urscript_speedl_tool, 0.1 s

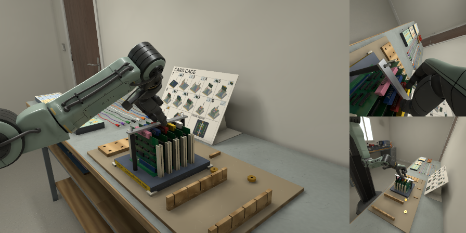R -62 269 781, 40 85 34, -59 -4 80, 15, tips 17 33 148, 20 83 149, 9 52 83, -13 48 74. Base. Camera 447, -1 32 95, 100 4 0

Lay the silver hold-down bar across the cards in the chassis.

speedl(in_tool([-0.062, 0.000, -0.103, 0.00, 0.00, 0.00]), a=5)
rq_move(212)
set_thumb([0.000, 0.033, 0.001])
set_index([0.007, -0.037, 0.000])
set_middle([0.000, 0.001, 0.021])
set_ring([0.000, -0.007, 0.012])
set_base([0.000, 0.000, 0.00])
